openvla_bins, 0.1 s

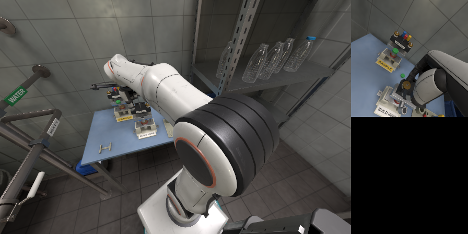R -254 -67 682, 0 71 70, -31 -67 68, 13, tips 21 42 177, 22 90 179, 9 64 99, -14 59 89, -31 58 80. Base. Camera 1461, 0 -71 -70

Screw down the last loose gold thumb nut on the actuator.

128 128 128 128 128 128 29 122 129 129 132 127 129 128 128 128 128 128 128 128 128 128 128 128 128
